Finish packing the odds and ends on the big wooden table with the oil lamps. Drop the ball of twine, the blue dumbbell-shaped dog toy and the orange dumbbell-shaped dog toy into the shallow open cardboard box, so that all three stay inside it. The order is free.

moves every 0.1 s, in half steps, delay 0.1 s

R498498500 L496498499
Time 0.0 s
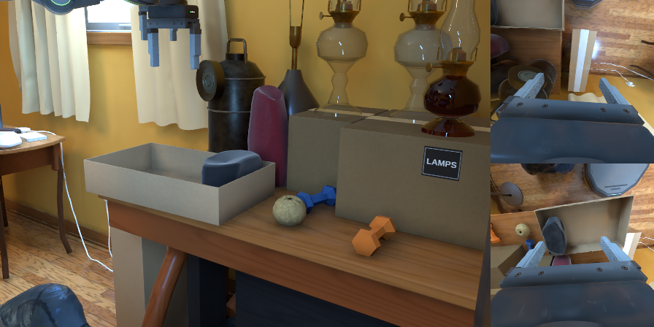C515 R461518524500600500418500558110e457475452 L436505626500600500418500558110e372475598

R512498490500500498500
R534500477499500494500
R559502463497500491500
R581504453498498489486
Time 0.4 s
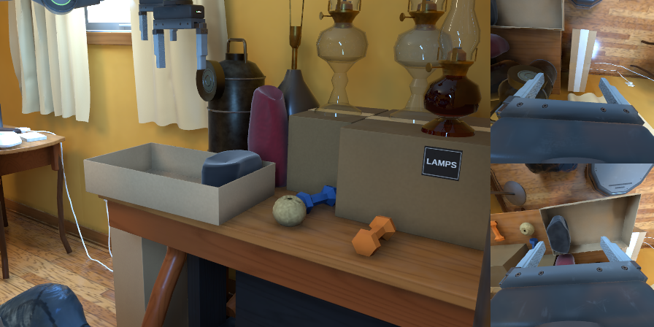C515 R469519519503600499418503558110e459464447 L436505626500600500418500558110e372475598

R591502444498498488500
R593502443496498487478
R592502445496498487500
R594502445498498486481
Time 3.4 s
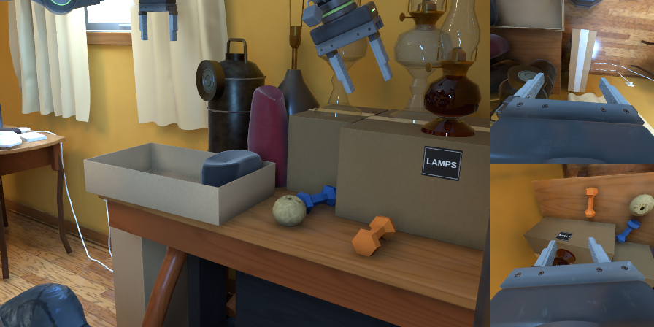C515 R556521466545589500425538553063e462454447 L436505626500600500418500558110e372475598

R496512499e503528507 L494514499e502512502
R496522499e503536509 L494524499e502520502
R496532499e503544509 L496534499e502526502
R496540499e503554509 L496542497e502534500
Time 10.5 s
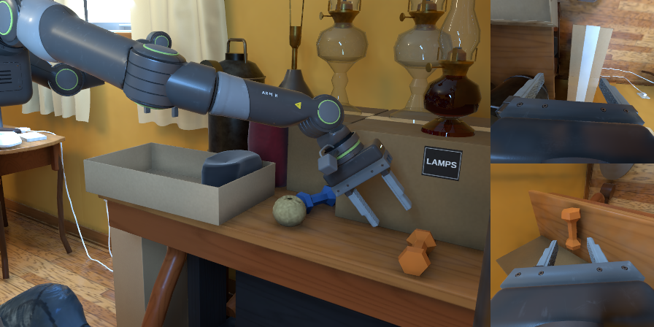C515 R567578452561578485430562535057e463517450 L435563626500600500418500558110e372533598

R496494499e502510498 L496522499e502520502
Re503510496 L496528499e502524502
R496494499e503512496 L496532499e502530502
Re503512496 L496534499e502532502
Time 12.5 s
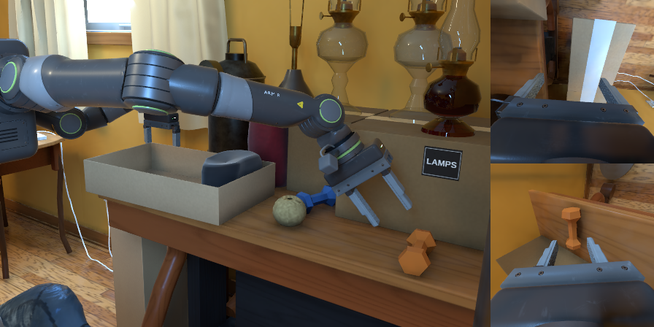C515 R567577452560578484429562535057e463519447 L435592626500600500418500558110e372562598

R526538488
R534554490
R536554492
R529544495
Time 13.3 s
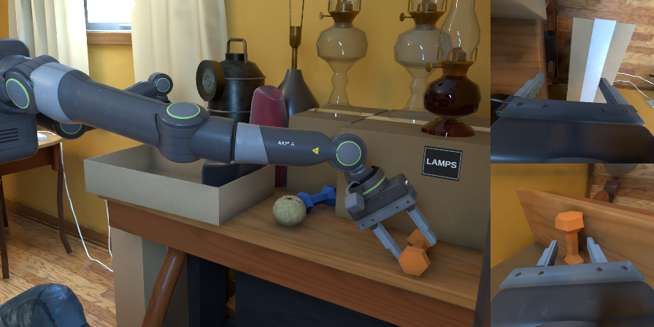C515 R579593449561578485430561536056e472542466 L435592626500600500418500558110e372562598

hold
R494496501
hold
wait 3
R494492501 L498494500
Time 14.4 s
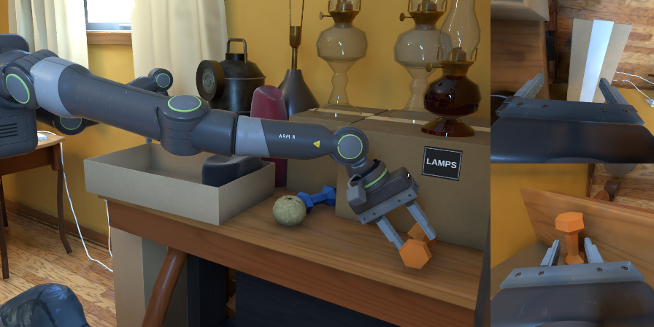C515 R579587449561578485430561536047e472537466 L436586626500600500418500558110e373557598

R492450501e502462502 L496452499e504454503
R494460501e503466509 L496462499e502458500
R494462501e504466511 L498466500e502458500
R494460501e503464509 L498462500e502456500
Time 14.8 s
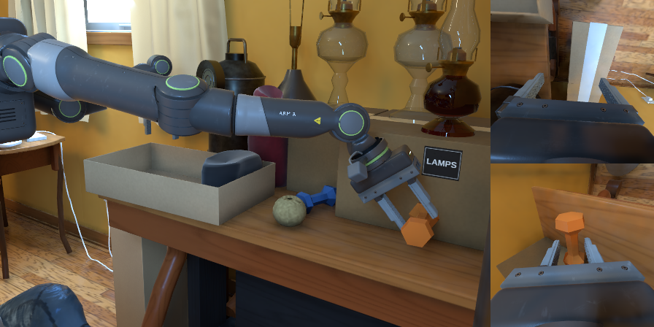C515 R579577449561578485430561536047e472528465 L436577626500600500418500558110e373548598

R494458499e503464509 L496460497e502456500
R494458501e503466509 L496460497e502458500
R494460501e503468509 L496462499e502458502
R492460499e503468507 L496464499e502458502
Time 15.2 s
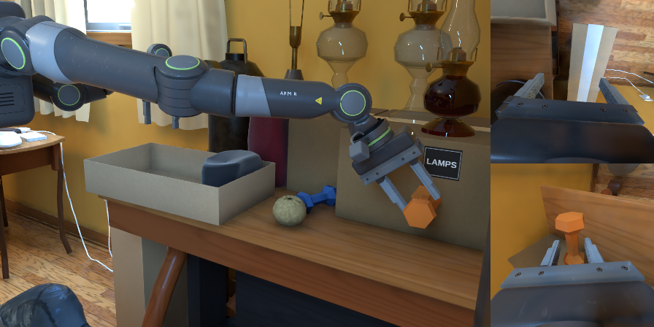C515 R579569449561578485430561536047e472520465 L435569626500600500418500558110e373540598

R492460501e503466507 L496464499e502458502
R492462501e502466511 L496464499e502458500
R494470501e506470515 L498470500e500460500
R494482501e506482515 L498484500e500472500
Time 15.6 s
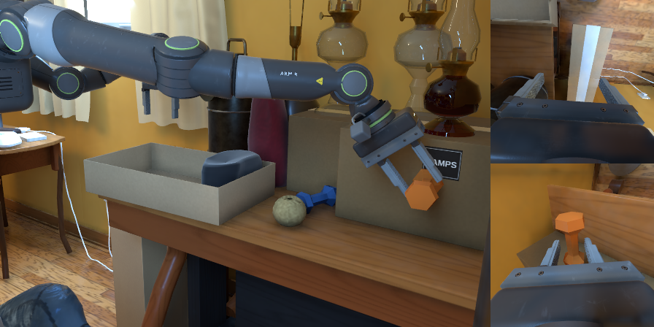C515 R579562449561578485430561536047e472512465 L436561626500600500418500558110e373532598

hold
hold
hold
hold
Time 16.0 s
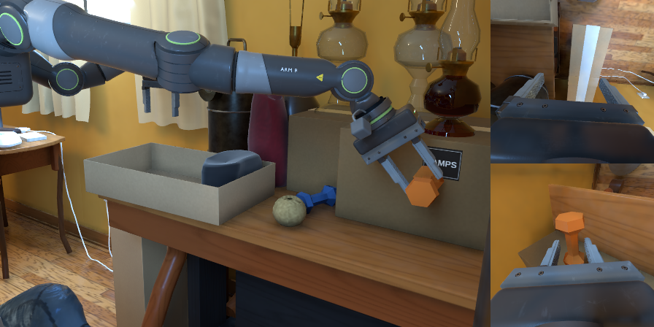C515 R579562449561578485430561536047e472511466 L436561626500600500418500558110e372531598

R479492515499498504500
R462492534498494512500
R442490555495490517500
R425488571495486519500
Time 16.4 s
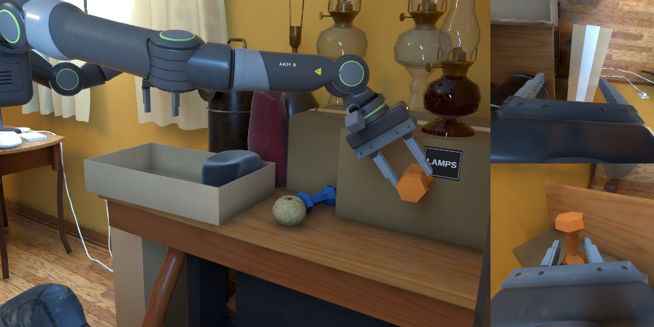C515 R572561456555582486424556532047e469509457 L436561626500600500418500558110e372531598

R416488577497486520500
R414488579497486520500
R416488579495486519500
R416488577495486517500
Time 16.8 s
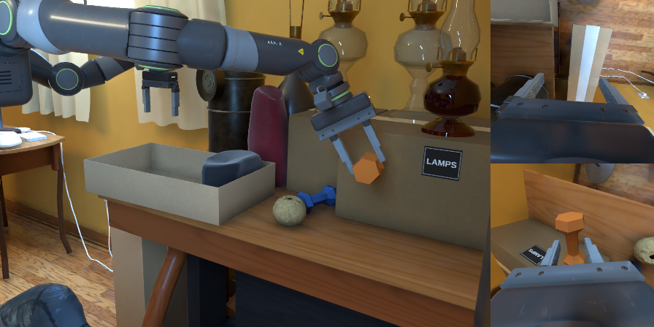C515 R555559473544589487414546521047e465499449 L436561626500600500418500558110e372531598

R416488575497486516500
R414486575497486516500 L496498497
R414486575498486514500
R416486575498486512500
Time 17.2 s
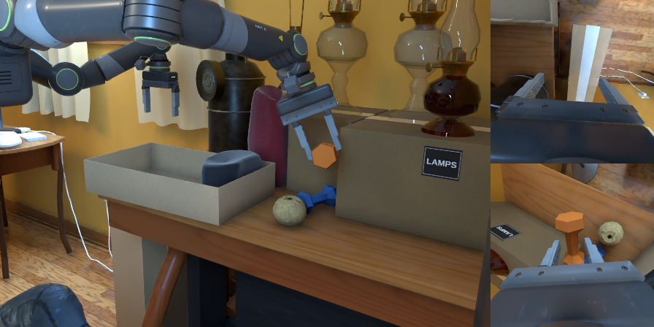C515 R537557491536593489408537510047e464490448 L436561626500600500418500558110e372531598

R416486575498486510500
R416484575501484508500
R414484575503484507500
R414484575505486507500
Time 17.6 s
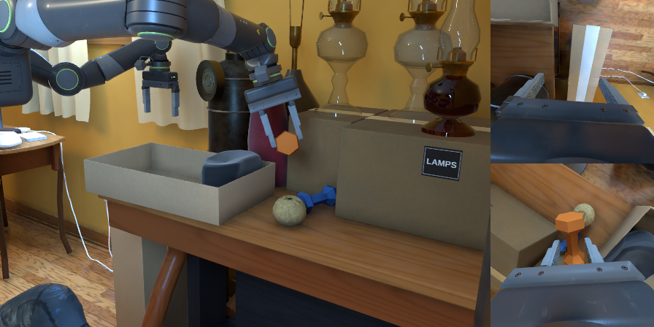C515 R519555507531595492405531499047e465490450 L436561626500600500418500558110e372531598

R415488573505486505500
R413490573507484505500
R413492573508484503500
R413494573510484504500
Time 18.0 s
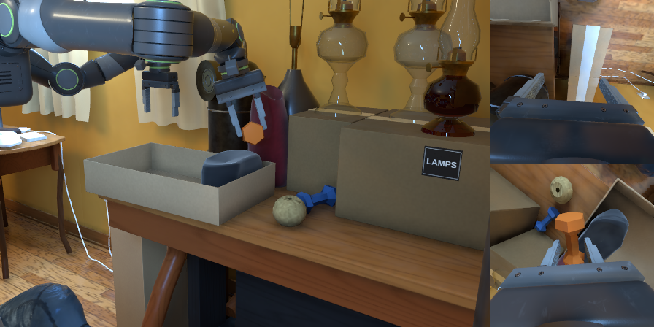C515 R501554524528596500405528489047e467503453 L436561626500600500418500558110e373531598

R413498571512482502500
R413504571512480502500
R411514568514480502500
R412524564514480500500
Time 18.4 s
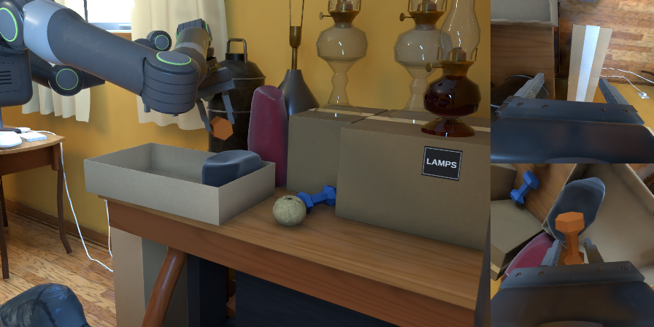C515 R482555540526596513406528478047e467526464 L436561626500600500418500558110e372531598

R419542559514480498500
R430560553514480498500
R449580540511480498500
R465594527505484495500
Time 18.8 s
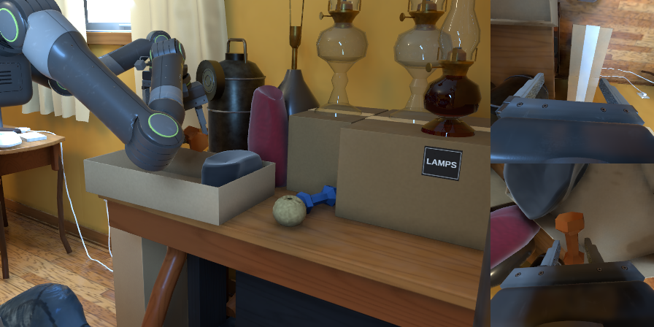C515 R467569552524594526411532467047e451555475 L435561626500600500418500558110e373531598

R478594512501488494500
R485588504497492495521
R492568501
R496546499498498498500
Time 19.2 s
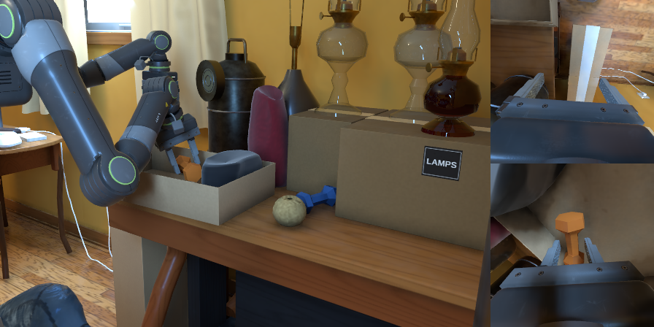C515 R464588553525593526414534461047e431571477 L435561626500600500418500558110e373531598

R498522498
hold
hold
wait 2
R500498500
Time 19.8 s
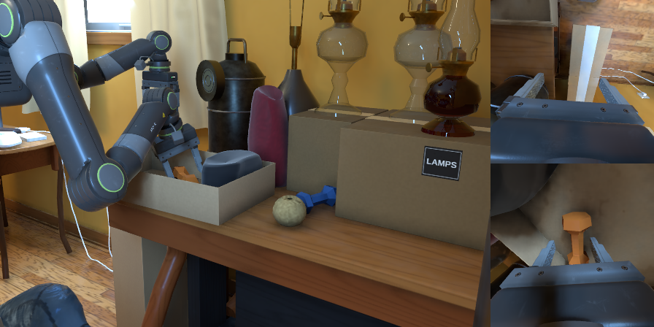C515 R464591553525593526415534460068e428572477 L436561626500600500418500558110e373531598

R502500500
hold
hold
hold
R495474491
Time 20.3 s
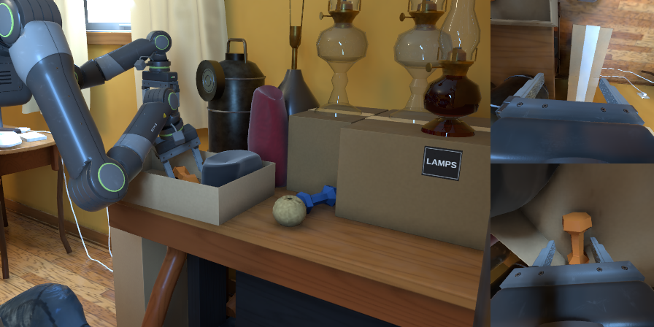C515 R464591553525593526415534460068e428572477 L436561626500600500418500558110e373531598

R497448481502502500500
R509428471503506505500
R523416461503510509506
R538416454500514512500
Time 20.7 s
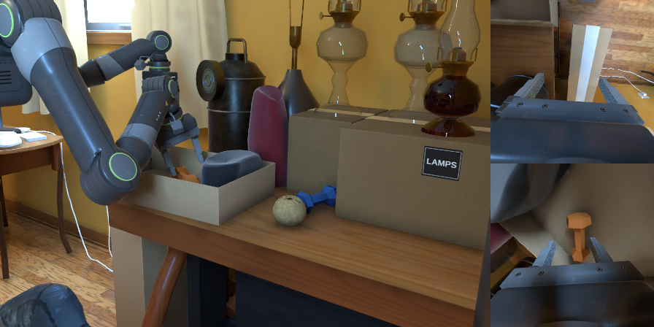C515 R466579548524593527413533464068e446556467 L435561626500600500418500558110e373531598

R549424447499518516516
R559440441497522520500
R564452436492524521522
R570468435492526521500
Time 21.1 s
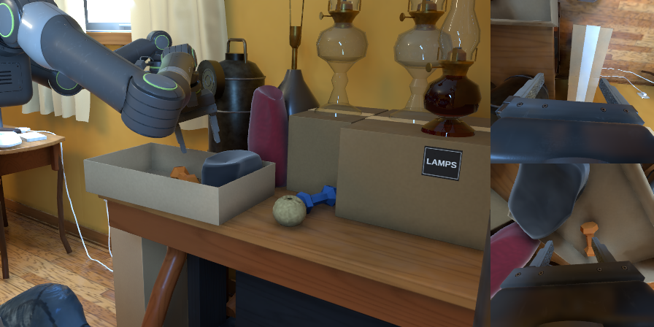C515 R478565536516596522405521476089e464512451 L436561626500600500418500558110e373531598

R578480434493526519500
R580488432493526517500
R579494430493526515500
R573504427496526513500
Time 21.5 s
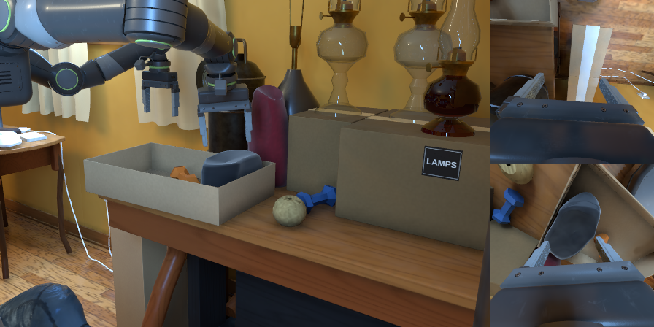C515 R495561522505599514400505496090e464487449 L435561626500600500418500558110e372531598

R570512425498526512500
R568522424499526506500
R563530425500528500500
R557540428501528496500
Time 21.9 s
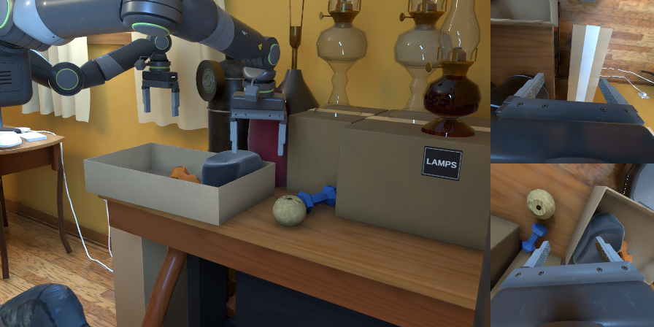C515 R512565506500599513401498516090e463490447 L436561626500600500418500558110e372531598

R549546435501526496500
R537540449501520496500
R524528466501512496500
R511512484500506498500
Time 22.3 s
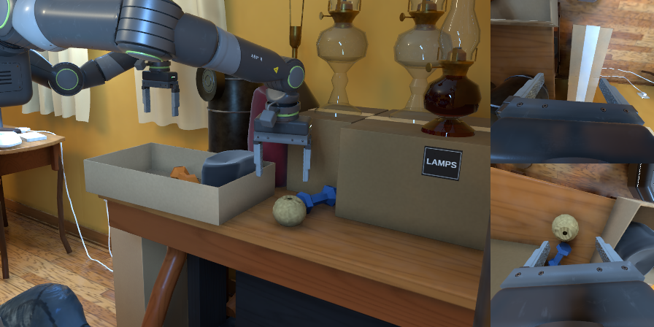C515 R523575493504599514406499533090e462500445 L436561626500600500418500558110e372531598

hold
hold
hold
hold
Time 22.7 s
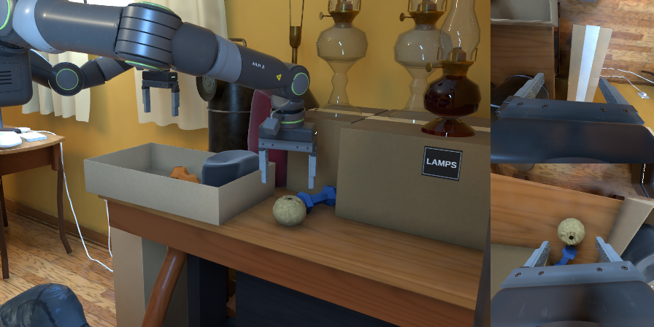C515 R524576492505599514406500535090e462501445 L435561626500600500418500558110e372531598

hold
R496496497
hold
hold
R494496499
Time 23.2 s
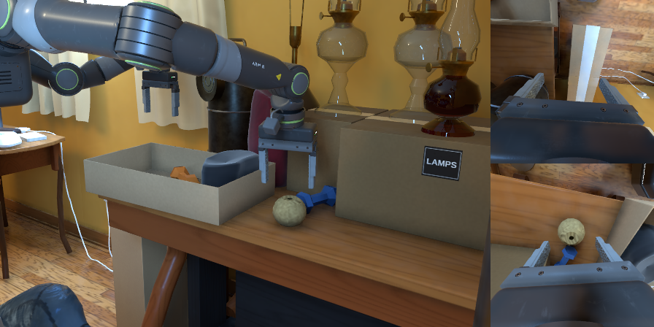C515 R524576492505599514406500535090e462500445 L436561626500600500418500558110e372531598

hold
hold
R500514500
R502536502498500498500
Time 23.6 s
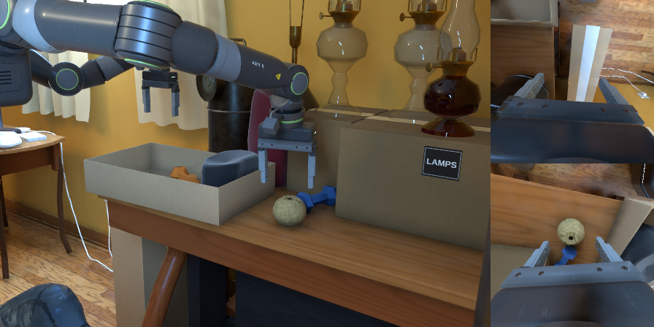C515 R524577492505599514406500535090e462502445 L435561626500600500418500558110e372531598

R503554507
R503562509
R501558508
R499546506500500500466
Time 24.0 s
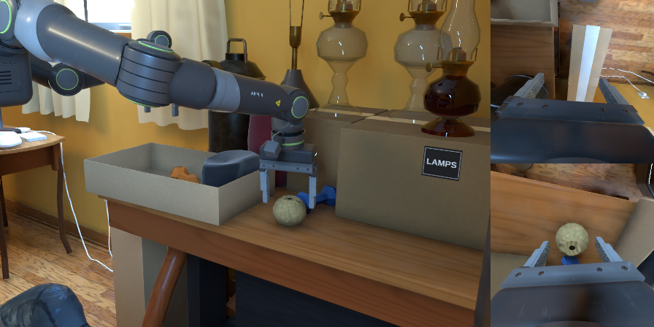C515 R525590494505599513406500535090e461519449 L436561626500600500418500558110e372531598

R499534504
R498526502
R498512502
hold
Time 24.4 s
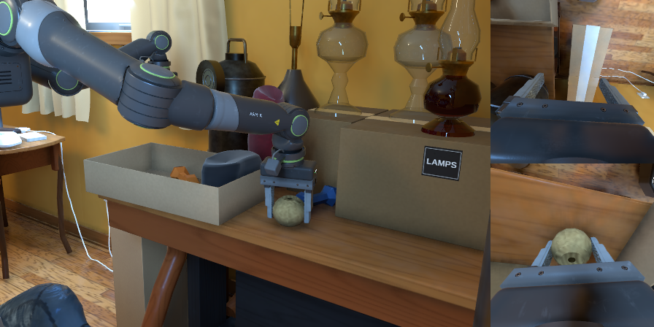C515 R525596494505599513406500534065e460525452 L435561626500600500418500558110e372531598

hold
hold
hold
hold
hold
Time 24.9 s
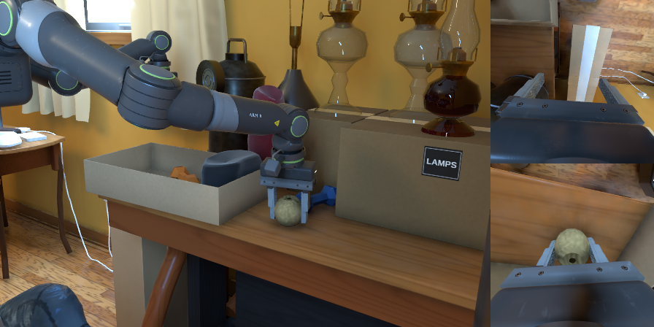C515 R525596494505599513406500535057e460525452 L435561626500600500418500558110e372531598

hold
hold
R498500500
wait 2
R495474503500500500497
R488448508498500502500
R473424518495500503500
R459412528495500505500
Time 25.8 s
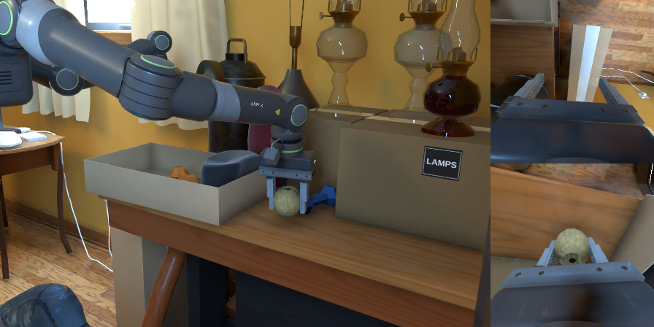C515 R523587497504599511406500535057e461517449 L436561626500600500418500558110e372531598

R448410532493498505500
R443414537493498505500
R436420542493500505500
R430428545493500505497
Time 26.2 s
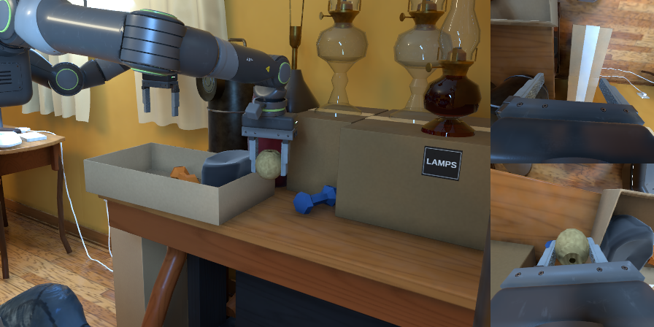C515 R511569505501600506406499534056e464499448 L436561626500600500418500558110e372531598

R421440548495498503500
R414454550498498502500
R409470549
R405484549
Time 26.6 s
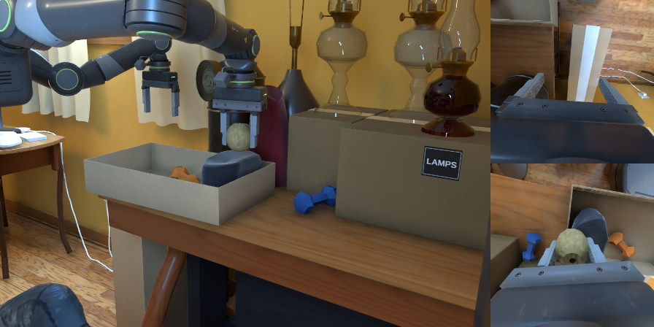C515 R493559517499600502406499533055e465489449 L435561626500600500418500558110e372531598

R403496548504498499500
R403506547508498499497
R404518543512500498500
R406532539514500498500
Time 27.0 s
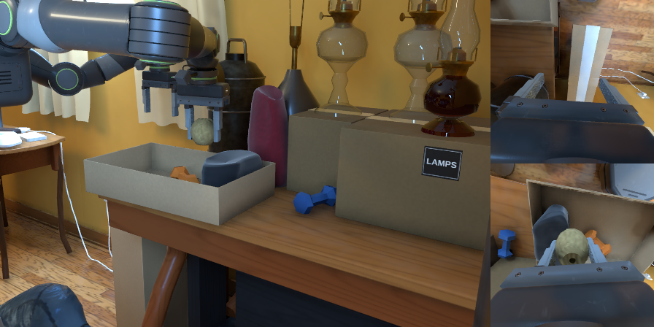C515 R472561527501600508405498533055e465504450 L436561626500600500418500558110e373531598

R413550532514500498500
R423566524514502500500
R436580518509502497500
R447586515503500494500
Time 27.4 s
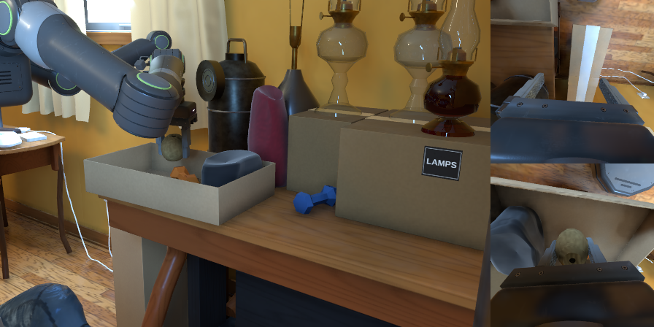C515 R456575533503598517406497533053e453539453 L436561626500600500418500558110e373531598

R453582514497502495500
R462576510492504497536
R475560506492502499500
R488540500
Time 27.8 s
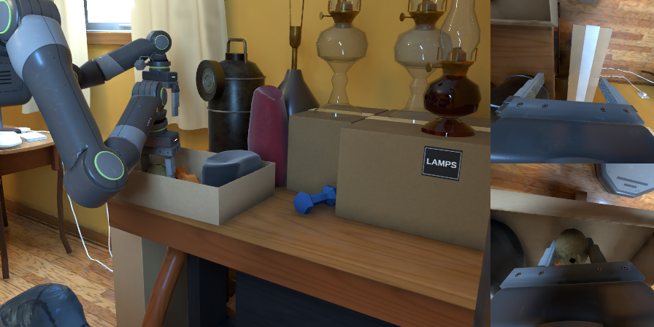C515 R448592536505599514406500535054e428567463 L435561626500600500418500558110e373531598

R494520499
hold
hold
hold
